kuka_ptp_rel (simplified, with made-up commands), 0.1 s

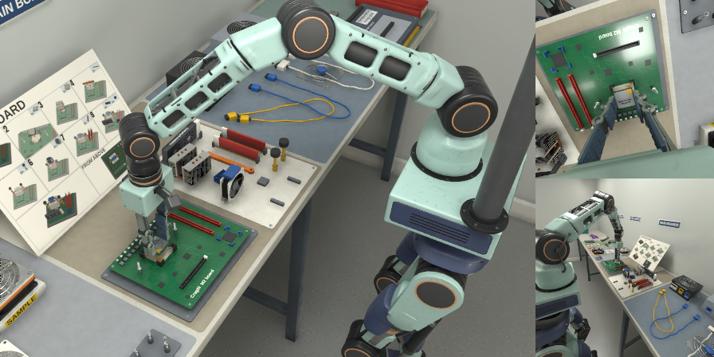R joints -30 58 15 68 -16 56 48, 519 392 63, 0 0 -100, 1 100 0, 35. Torso joints 425. Base. Camera -66 1013 1008, 34 -65 -68, -88 -47 2

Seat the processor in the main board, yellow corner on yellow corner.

PTP_REL {A1 -0.05, A2 0.10, A3 -0.04, A4 0.14, A5 -0.02, A6 -0.24, A7 0.08}
GRIP(26.4)
